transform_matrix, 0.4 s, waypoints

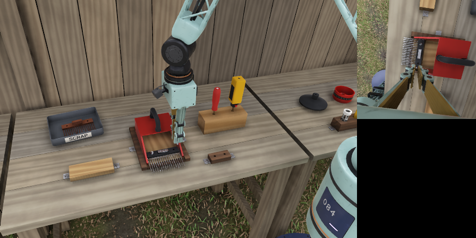R 529 -392 99, -2 1 -100, 0 -100 -1, 10. Base. Camera 807 396 825, -26 -74 -61, -95 31 3
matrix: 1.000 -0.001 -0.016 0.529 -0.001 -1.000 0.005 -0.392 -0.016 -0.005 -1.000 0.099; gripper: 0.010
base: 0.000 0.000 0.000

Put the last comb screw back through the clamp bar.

matrix: 1.000 0.000 0.003 0.540 0.000 -1.000 -0.003 -0.396 0.003 0.003 -1.000 0.079; gripper: 0.000
